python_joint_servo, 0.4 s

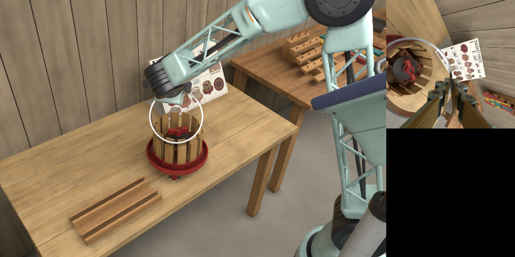R joints -27 18 118 -69 55 35, 741 71 379, 51 -60 -62, 40 -47 79, 6. Torso joints 23. Base. Camera -66 764 1096, 55 -53 -64, -66 -75 6
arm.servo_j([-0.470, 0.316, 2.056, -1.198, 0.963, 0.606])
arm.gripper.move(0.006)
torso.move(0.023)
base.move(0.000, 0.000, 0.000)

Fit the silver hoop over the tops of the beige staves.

arm.servo_j([-0.320, 0.336, 1.977, -0.933, 0.795, 0.288])
arm.gripper.move(0.000)
